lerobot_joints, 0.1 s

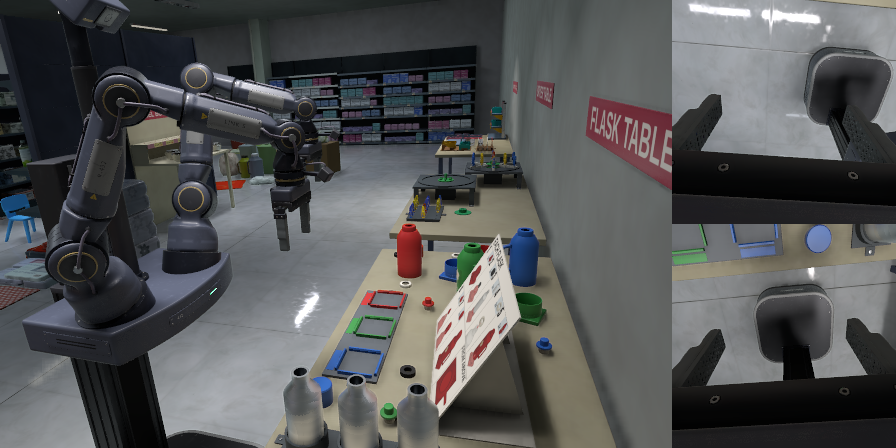R joints -42 38 -8 83 -12 71 40, 445 27 367, 0 0 -100, 0 -100 0, 110. L joints 24 -1 -1 100 -19 73 -22, 332 424 401, 0 0 -100, 0 -100 0, 110. Torso joints 584. Base. Camera 846 -837 690, -32 90 -30, 95 31 -6
{"right_j1.pos": -41.8, "right_j2.pos": 38.4, "right_j3.pos": -8.5, "right_j4.pos": 82.8, "right_j5.pos": -11.8, "right_j6.pos": 71.1, "right_j7.pos": 39.6, "right_grip.pos": 100, "left_j1.pos": 24.2, "left_j2.pos": -1.4, "left_j3.pos": -1.5, "left_j4.pos": 99.8, "left_j5.pos": -18.8, "left_j6.pos": 73.5, "left_j7.pos": -21.6, "left_grip.pos": 100, "t1.pos": 583.9, "forward.pos": 0.0, "left.pos": 0.0, "turn_left.pos": 0.0}

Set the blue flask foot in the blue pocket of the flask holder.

{"right_j1.pos": -41.8, "right_j2.pos": 38.6, "right_j3.pos": -8.5, "right_j4.pos": 82.6, "right_j5.pos": -11.8, "right_j6.pos": 71.2, "right_j7.pos": 39.6, "right_grip.pos": 100, "left_j1.pos": 24.3, "left_j2.pos": -1.3, "left_j3.pos": -1.6, "left_j4.pos": 99.7, "left_j5.pos": -18.8, "left_j6.pos": 73.5, "left_j7.pos": -21.7, "left_grip.pos": 100, "t1.pos": 583.9, "forward.pos": 16.9, "left.pos": 33.9, "turn_left.pos": 0.1}
